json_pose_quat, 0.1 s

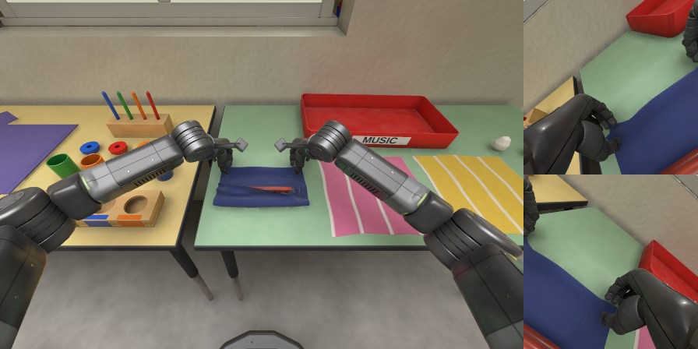R 621 -107 26, 4 8 -100, 99 10 5, 21, tips 15 29 125, 21 65 125, 4 65 125, -13 65 122, -28 67 109. L 619 111 27, 4 -8 -100, -99 9 -4, 22, tips 15 -29 124, 21 -65 125, 4 -65 125, -12 -66 121, -28 -67 109. Base. Head 0 40. Camera 142 0 511, 68 0 -74, 0 -100 0
{"right": {"position": [0.621, -0.107, 0.026], "rotation": [0.012, -0.669, -0.742, -0.041], "gripper": 0.021, "thumb": [0.015, 0.029, 0.125], "index": [0.021, 0.065, 0.125], "middle": [0.004, 0.065, 0.125], "ring": [-0.013, 0.065, 0.122], "little": [-0.028, 0.067, 0.109]}, "left": {"position": [0.619, 0.111, 0.027], "rotation": [0.013, 0.673, -0.738, 0.041], "gripper": 0.022, "thumb": [0.015, -0.029, 0.124], "index": [0.021, -0.065, 0.125], "middle": [0.004, -0.065, 0.125], "ring": [-0.012, -0.066, 0.121], "little": [-0.028, -0.067, 0.109]}, "base": [0.000, 0.000, 0.000], "head": [0.001, 0.698]}

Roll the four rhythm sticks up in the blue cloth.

{"right": {"position": [0.621, -0.106, 0.038], "gripper": 0.023, "thumb": [0.015, 0.029, 0.124], "index": [0.021, 0.066, 0.125], "middle": [0.004, 0.066, 0.125], "ring": [-0.012, 0.066, 0.122], "little": [-0.028, 0.068, 0.109]}, "left": {"position": [0.619, 0.111, 0.037], "rotation": [0.013, 0.673, -0.738, 0.040], "middle": [0.004, -0.066, 0.125], "little": [-0.028, -0.068, 0.109]}}
